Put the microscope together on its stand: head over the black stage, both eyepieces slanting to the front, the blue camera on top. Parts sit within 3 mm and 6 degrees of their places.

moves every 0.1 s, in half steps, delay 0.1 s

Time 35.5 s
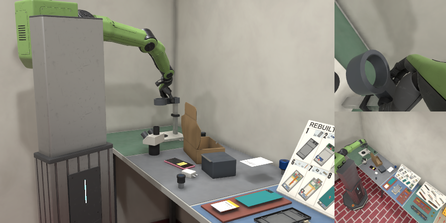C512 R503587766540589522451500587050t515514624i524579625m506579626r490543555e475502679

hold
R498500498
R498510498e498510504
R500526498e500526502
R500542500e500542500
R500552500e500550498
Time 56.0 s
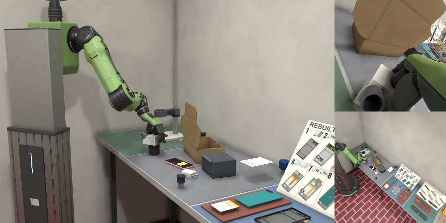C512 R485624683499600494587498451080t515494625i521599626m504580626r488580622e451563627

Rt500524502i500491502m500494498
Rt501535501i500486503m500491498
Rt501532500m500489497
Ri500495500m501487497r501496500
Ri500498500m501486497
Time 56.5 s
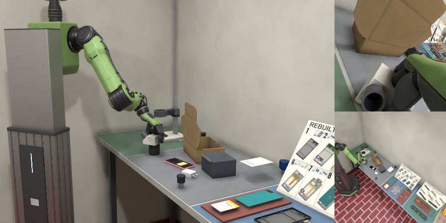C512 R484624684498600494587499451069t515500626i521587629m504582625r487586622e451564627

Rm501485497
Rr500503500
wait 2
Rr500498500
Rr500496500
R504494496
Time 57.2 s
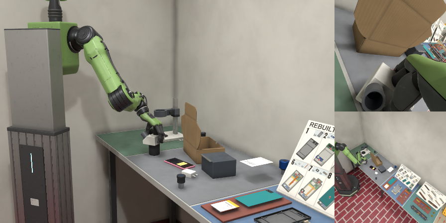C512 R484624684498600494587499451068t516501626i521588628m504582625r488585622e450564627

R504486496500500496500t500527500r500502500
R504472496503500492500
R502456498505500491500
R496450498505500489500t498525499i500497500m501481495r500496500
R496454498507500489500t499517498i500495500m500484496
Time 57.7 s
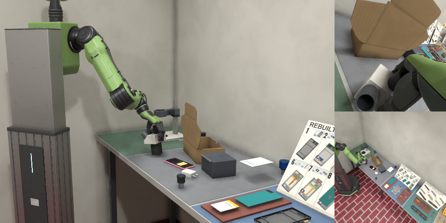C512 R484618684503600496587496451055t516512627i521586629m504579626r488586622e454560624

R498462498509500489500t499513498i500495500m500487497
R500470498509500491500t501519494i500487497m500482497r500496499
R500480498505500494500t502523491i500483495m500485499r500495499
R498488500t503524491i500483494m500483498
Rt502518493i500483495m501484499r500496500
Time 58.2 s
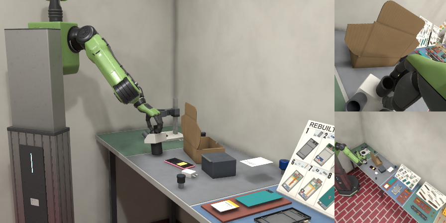C512 R484610683510599502587492451010t516538620i521571625m504556622r488578621e458554621

R500500500500500500500t500503500i500493499m501490500
Rt500500501i500496500m500493500r500497500
Rt500504499i500494499m500497499r500497500
Rt500508497i500492497m500495498r500497500
Rt500508497i500493498m500498499r500497500
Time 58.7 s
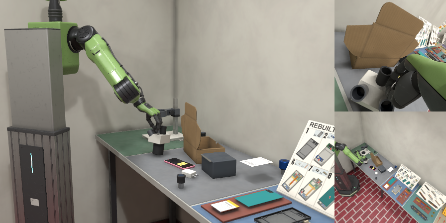C512 R484610683511599502587492451000t518549617i521559623m505544622r488574621e458554621

Rt501509497i500492498m500498499r500497500
Rt500505498i500494498m500496499r500497500
Rt499498502i500498500m500502501r500499500
Rt498490504i500502501m500501502
Rt498485505i500506502m500503503
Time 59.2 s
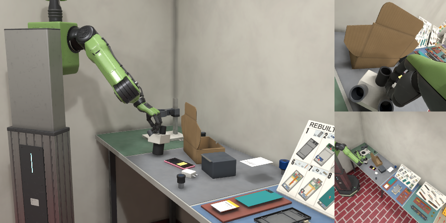C512 R484610683511599502587492451000t517549619i521559624m504543622r488570621e458554621

Rt498488504i500504501m500502502
R498500498t498486504i500508502m499509503r500504501
R494498495t498471505i500520503m498530506r500518503
R491496493t499456503i500534502m500553503r500524502
R489496491t499458500i500534499m501552498r500524500
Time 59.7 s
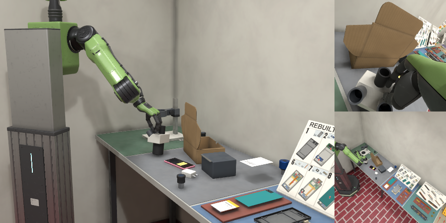C512 R483610682511599502587492451043t515517627i521580628m502572630r488586624e458553620

R487496487t500470496i500524497r500517498
R485494486i500513497r500513498
R485494488t500494498m500504499r500508499
R487494488i500503499
R489496491i500501500
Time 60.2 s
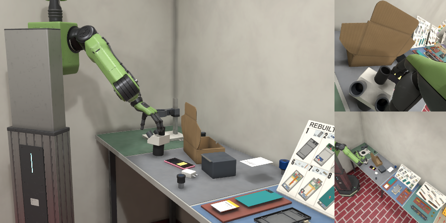C512 R480608679510599502587492451096t515488623i521606624m504606625r488606622e458550618

R493498493
R494498495
hold
Ri500501500
hold
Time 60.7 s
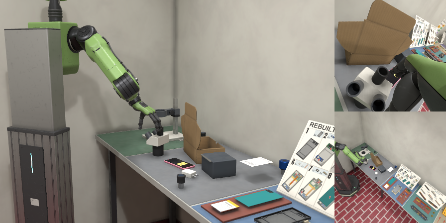C512 R479608678510599502587492451096t515488623i521605624m504606625r488607622e458549617

hold
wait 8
R500494500e500494500
R500482500e500482500
R500464500e500466500
R500450500e502454500
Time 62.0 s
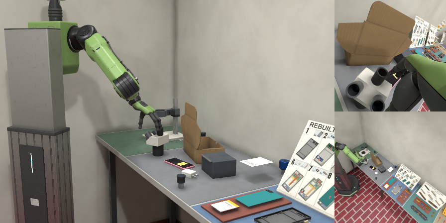C512 R479605678510599502587492451096t515488623i521606624m504606625r488607622e458546617

R500444500e504450500
R500444500e504450500
R500448500e502452500
R502454500e500454500
R502454500e500454500
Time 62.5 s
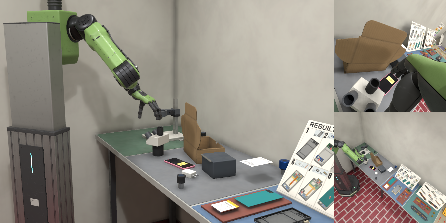C512 R479592678511599502587492451096t515488623i521606624m504606625r488607622e458533617

R500454498e500454500
R500460498e498454498
R500474498e496466498
R500490500
hold
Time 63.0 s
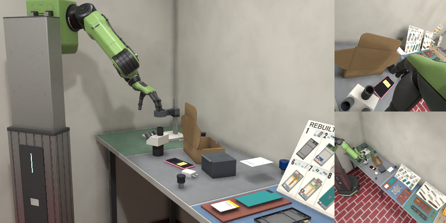C512 R479582678510599502587492451096t515488623i521606624m504606625r488607622e458524617

hold
hold
hold
hold
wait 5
B502500493
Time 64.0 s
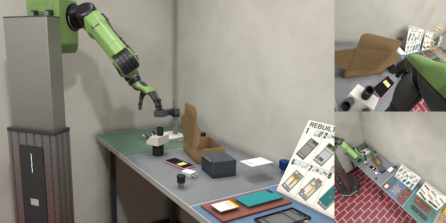C512 R479583678510599502587492451096t515488623i521606624m504606625r488607622e458524617

B507500480
B512500467
B512500466
B507500479
hold
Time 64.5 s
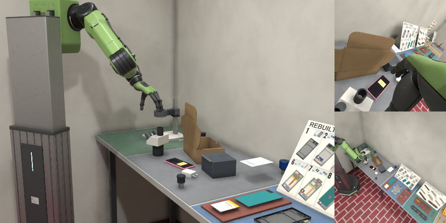C512 R481583672510599501582492443096t515488623i521606624m504606625r488607622e455524613

hold
hold
hold
hold
hold
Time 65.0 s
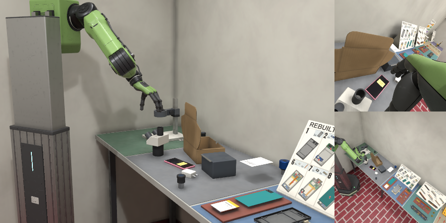C512 R481583672510599502582492443096t515488623i521606624m504606625r488607622e455524613

hold
hold
hold
hold
hold
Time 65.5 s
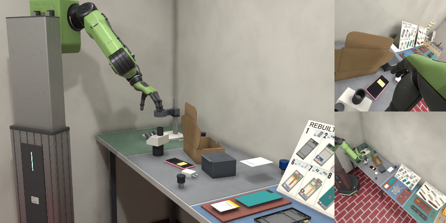C512 R481583672510599502582492444096t515488623i521606624m504606625r488607622e455524613

hold
hold
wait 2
R513520510498500504500
R528542517493502507500
R537558528491502511500
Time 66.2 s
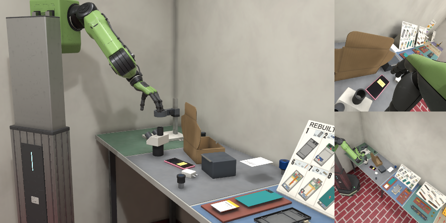C512 R484587674508600499582493443096t515488623i521606624m504606625r488607622e453528616

R536562534492500513500
R526556533494498513500
R517542524495498511500
R507520513
R502506504500500502500
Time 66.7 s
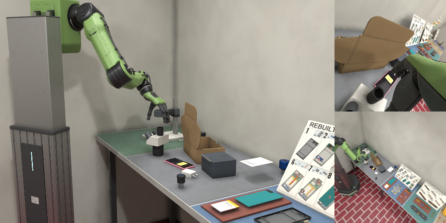C512 R489599680498600494583498444096t515488623i521606624m504606625r488607622e449540626

hold
hold
hold
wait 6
R500506500e500506500
R500518500e500520500
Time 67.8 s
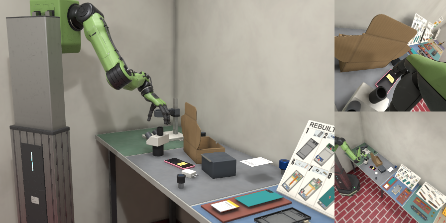C512 R489599680498600494583499444096t515488623i521606624m504606625r488607622e449540626

R500534500e500536500
R500548502e498546502
R500558502e496550502
R498556502e496550502
R498550502e498548500
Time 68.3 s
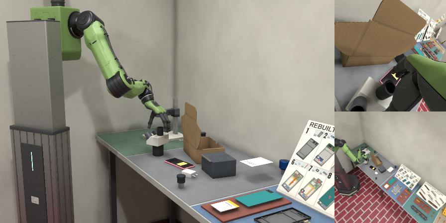C512 R490612680497600495583499444096t515488623i521606624m504606625r488607622e449551627

R498546500e500546500
R500548500e500546500
R500548500e500546500
R500542502e502546500
R498528502e504538500
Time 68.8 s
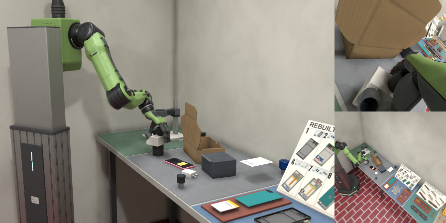C512 R489624680497600494583499444096t515488623i521606624m504606625r488607622e449564627

hold
R500502500
hold
hold
hold
hold
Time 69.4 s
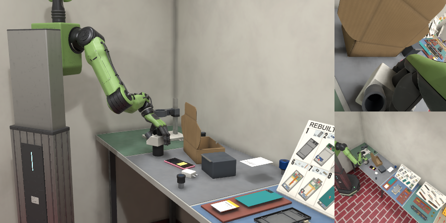C512 R489625680498600494583499444096t515488623i521606624m504606625r488607622e449566627

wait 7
Rt500504501i500496501m500498500r500499500
Rt500511502i500491501m500495500r500495500
hold
Rt500508501i500494500m500495500r500496500
Rt499500500i500495500m500495500r500496500
R500500500t500499500i500494500m500495500r500496500
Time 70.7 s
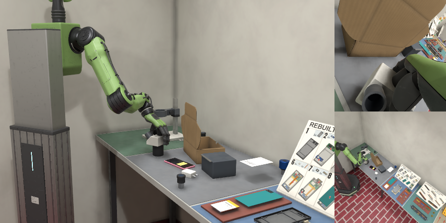C512 R489625680498600494583499444085t515496624i521594625m504599625r488600622e449566626

Ri500494500m500495500r500496500
Ri500494500m500495500r500496500
Ri500494500m500495500r500496500
Ri500494500m500495500r500496500
Ri500494500m500495500r500496500
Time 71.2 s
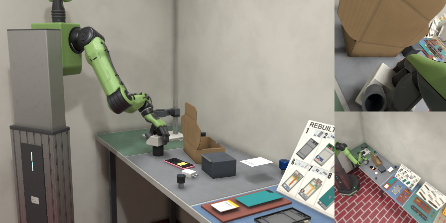C512 R489625680498600494583499444078t515495624i521585625m504592625r488594622e449566627

Ri500495500m500495500r500496500
Ri500495500m500495500r500496500
Ri500495500m500495500r500496500
Ri501500500m500495500r500496500
Ri500501500m500495500r500495500
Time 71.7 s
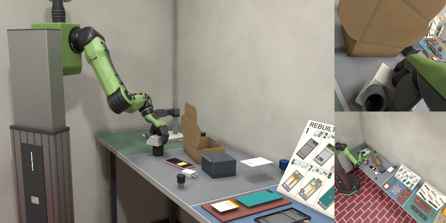C512 R490625680498600494583499444072t515495624i521581625m504584625r488588622e449566627

Rm500495500r500495500
Rm500495500r500495500
Rt500503500i500498500m500499500r500493500
Rt500516501i500492499m500496499r500493500
Rt501528501i500485498m500493498
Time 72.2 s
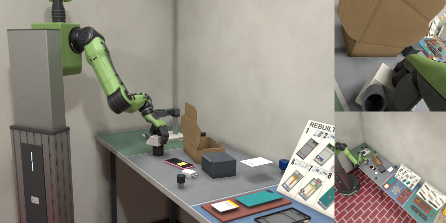C512 R489625680498600494583499444066t515499625i521580625m504580625r488580622e449566626

Rt501534500i500482498m500490498r500495499
hold
Rt501534498i499482497m500489498
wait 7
R500498500
R498496500
R498492500
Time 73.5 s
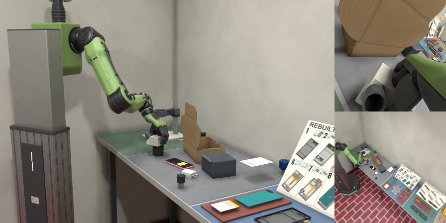C512 R490625680498600494583499444066t516499625i520580625m504580625r488580622e449566626

R498488500500500498500
R498486502
R498486504500500498500
R498488504
R498484504500500498500t499534499i500482497
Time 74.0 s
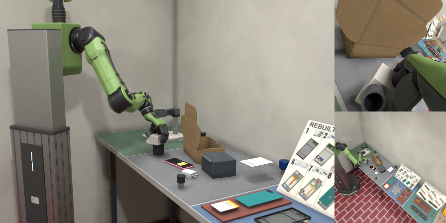C512 R490623680499600494583497444066t516499625i520580625m504580625r488580621e450565626

hold
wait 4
R496496502
Rt498534498
R494496503
hold
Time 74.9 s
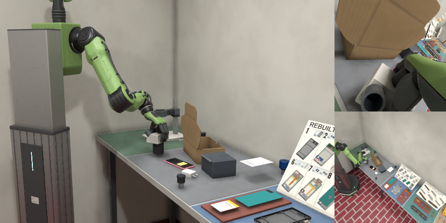C512 R490622680500600494583497444066t515499625i520580625m504580625r488580621e450565626

hold
R498496502500500500500
R498490502
R498476502e500482500
R498460502e500464500
R496446502e500452500
